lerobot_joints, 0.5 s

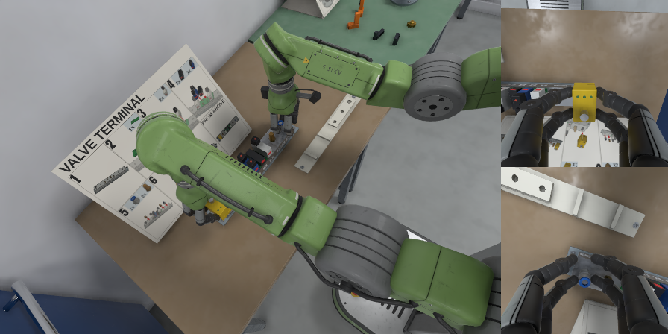R joints -19 9 43 56 127 139 35, 539 -38 57, -1 0 -100, -36 93 0, 19, tips 18 -17 147, 18 17 147, -18 17 147, -18 -18 146. L joints 9 -10 80 44 118 150 20, 512 264 133, 0 0 -100, -1 100 0, 28, tips 19 21 146, 18 -22 145, -18 -22 146, -18 22 146. Torso joints 751. Base. Camera 228 330 699, 42 -28 -86, -77 -61 -18
{"right_j1.pos": -19.1, "right_j2.pos": 9.5, "right_j3.pos": 43.1, "right_j4.pos": 55.8, "right_j5.pos": 126.9, "right_j6.pos": 139.0, "right_j7.pos": 34.8, "right_grip.pos": 15, "right_thumb_x.pos": 18.4, "right_thumb_y.pos": -17.3, "right_thumb_z.pos": 146.7, "right_index_x.pos": 18.4, "right_index_y.pos": 17.5, "right_index_z.pos": 146.7, "right_middle_x.pos": -18.4, "right_middle_y.pos": 17.4, "right_middle_z.pos": 146.8, "right_ring_x.pos": -18.4, "right_ring_y.pos": -18.0, "right_ring_z.pos": 146.5, "left_j1.pos": 8.7, "left_j2.pos": -10.3, "left_j3.pos": 79.8, "left_j4.pos": 43.9, "left_j5.pos": 118.3, "left_j6.pos": 149.9, "left_j7.pos": 20.3, "left_grip.pos": 22, "left_thumb_x.pos": 19.0, "left_thumb_y.pos": 21.3, "left_thumb_z.pos": 145.9, "left_index_x.pos": 18.4, "left_index_y.pos": -22.2, "left_index_z.pos": 145.5, "left_middle_x.pos": -18.4, "left_middle_y.pos": -21.7, "left_middle_z.pos": 145.6, "left_ring_x.pos": -18.4, "left_ring_y.pos": 21.8, "left_ring_z.pos": 145.6, "t1.pos": 751.4, "forward.pos": 0.0, "left.pos": 0.0, "turn_left.pos": 0.0}

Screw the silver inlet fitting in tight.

{"right_j1.pos": -17.4, "right_j2.pos": 8.9, "right_j3.pos": 50.8, "right_j4.pos": 44.9, "right_j5.pos": 131.9, "right_j6.pos": 131.3, "right_j7.pos": -31.2, "right_grip.pos": 15, "right_thumb_x.pos": 18.4, "right_thumb_y.pos": -17.7, "right_thumb_z.pos": 146.1, "right_index_x.pos": 18.4, "right_index_y.pos": 17.9, "right_index_z.pos": 146.8, "right_middle_x.pos": -18.4, "right_middle_y.pos": 17.4, "right_middle_z.pos": 146.4, "right_ring_x.pos": -18.4, "right_ring_y.pos": -18.6, "right_ring_z.pos": 146.5, "left_j1.pos": 8.7, "left_j2.pos": -10.3, "left_j3.pos": 79.9, "left_j4.pos": 43.9, "left_j5.pos": 118.3, "left_j6.pos": 149.9, "left_j7.pos": 20.3, "left_grip.pos": 10, "left_thumb_x.pos": 19.0, "left_thumb_y.pos": -0.7, "left_thumb_z.pos": 136.9, "left_index_x.pos": 17.4, "left_index_y.pos": 10.8, "left_index_z.pos": 130.5, "left_middle_x.pos": -19.4, "left_middle_y.pos": 11.9, "left_middle_z.pos": 129.1, "left_ring_x.pos": -19.4, "left_ring_y.pos": -11.7, "left_ring_z.pos": 129.1, "t1.pos": 751.4, "forward.pos": 0.1, "left.pos": 0.1, "turn_left.pos": 0.0}
